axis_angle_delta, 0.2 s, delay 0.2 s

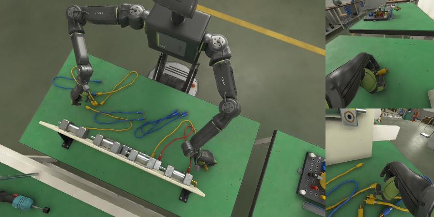R 540 -365 911, 29 33 -90, 74 -68 -1, 14, tips 17 27 106, 17 68 107, 6 43 74, -10 41 66, -21 39 59. L 589 437 847, 43 26 -87, 53 -85 0, 14, tips 17 -26 106, 17 -68 107, 6 -44 74, -10 -40 66, -21 -39 60. Base. Camera 653 189 2110, -22 -9 -97, -39 92 0

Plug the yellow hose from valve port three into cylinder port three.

right position: 0.0 0.0 0.0; rotation: -0.11 0.99 0.01 0.1; gripper: 1.4; thumb: 0.0 0.0 0.0; index: 0.0 0.1 0.0; middle: 0.0 0.0 0.0; ring: 0.0 0.0 0.0; little: 0.0 0.0 0.0
left position: 0.0 -0.1 -0.3; rotation: 0.04 0.14 0.99 0.5; gripper: 1.0; thumb: 0.0 -0.4 0.1; index: 0.0 0.4 0.1; middle: 0.0 0.0 0.0; ring: 0.0 0.1 -0.1; little: 0.0 0.0 0.0
base: 0.0 0.0 0.0
